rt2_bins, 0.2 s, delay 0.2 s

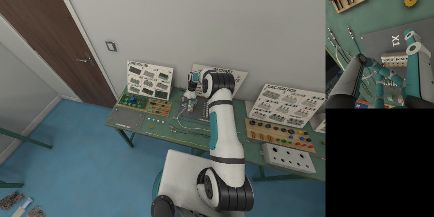R 632 139 935, -27 -6 -96, 37 -93 -5, 1, tips 0 -8 132, 89 -29 145, 4 4 129, -7 9 133, -89 -29 145. Base. Camera 12 205 1760, 53 14 -83, 25 -97 0

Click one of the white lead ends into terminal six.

0 130 118 120 129 130 130 255 128 128 128 128 128 128 128 128 128 128 128 128 128 128 128 128 128 128
